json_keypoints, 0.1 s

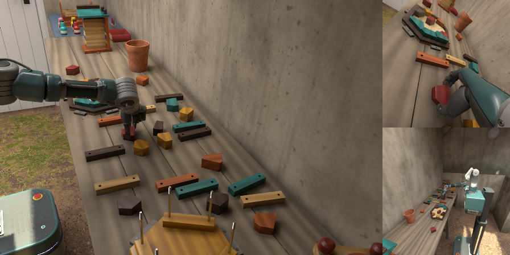R 488 -420 28, 0 0 -100, 50 87 0, 49, tips 15 13 124, 24 77 125, 7 79 125, -10 40 59, -21 40 54. Base. Camera 204 -1328 625, 43 73 -52, 88 -48 5
{"arm": {"points": [488.1, -420.5, 148.2, 470.4, -450.6, 28.2, 504.9, -390.3, 28.1], "thumb": [14.7, 13.1, 124.4], "index": [24.4, 76.7, 125.1], "middle": [6.6, 78.5, 125.4], "ring": [-9.5, 40.0, 59.3], "little": [-21.0, 39.6, 53.9]}, "base": [0.0, 0.0, 0.000]}

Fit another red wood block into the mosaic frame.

{"arm": {"points": [488.6, -420.4, 155.2, 474.5, -444.1, 35.3, 501.6, -396.6, 35.2], "thumb": [15.1, 23.5, 123.5], "index": [23.7, 71.5, 124.5], "middle": [6.6, 72.8, 124.4], "ring": [-9.6, 40.1, 58.0], "little": [-20.6, 39.8, 52.9]}, "base": [0.1, -0.2, 0.000]}
